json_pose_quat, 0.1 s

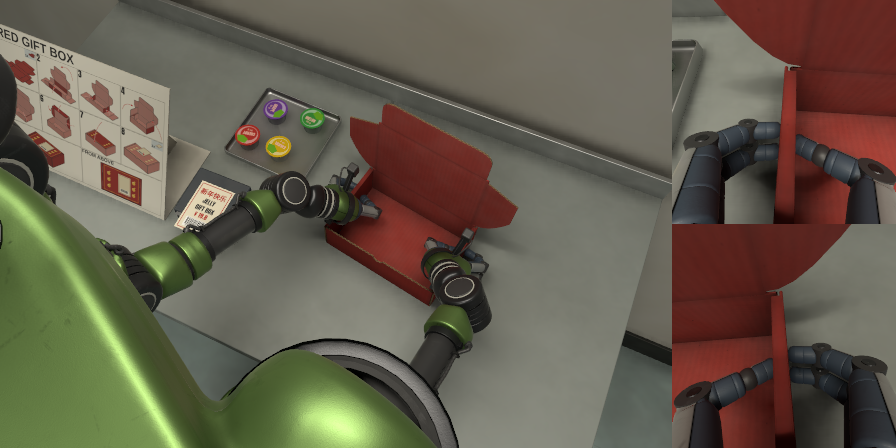R 595 -116 23, 69 2 -72, 5 -100 3, 8, tips 0 -13 127, 12 12 129, -12 11 129. L 579 127 23, 69 7 -72, 5 -100 -5, 8, tips 0 15 127, 12 -11 130, -12 -10 128. Base. Camera 59 -251 1147, 34 30 -89, 62 -79 -2
{"right": {"position": [0.595, -0.116, 0.023], "rotation": [0.003, 0.927, 0.031, 0.374], "gripper": 0.008, "thumb": [0.000, -0.013, 0.127], "index": [0.012, 0.012, 0.129], "middle": [-0.012, 0.011, 0.129]}, "left": {"position": [0.579, 0.127, 0.023], "rotation": [0.031, -0.928, -0.016, -0.372], "gripper": 0.008, "thumb": [0.000, 0.015, 0.127], "index": [0.012, -0.011, 0.130], "middle": [-0.012, -0.010, 0.128]}, "base": [0.000, 0.000, 0.000]}

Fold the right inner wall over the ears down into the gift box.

{"right": {"position": [0.596, -0.117, 0.029], "rotation": [-0.010, 0.923, 0.027, 0.385], "gripper": 0.015, "thumb": [0.000, -0.017, 0.127], "index": [0.012, 0.016, 0.129], "middle": [-0.012, 0.015, 0.129]}, "left": {"position": [0.582, 0.126, 0.029], "rotation": [0.009, -0.921, -0.020, -0.388], "gripper": 0.014, "thumb": [0.000, 0.019, 0.127], "index": [0.012, -0.015, 0.130], "middle": [-0.012, -0.014, 0.128]}}
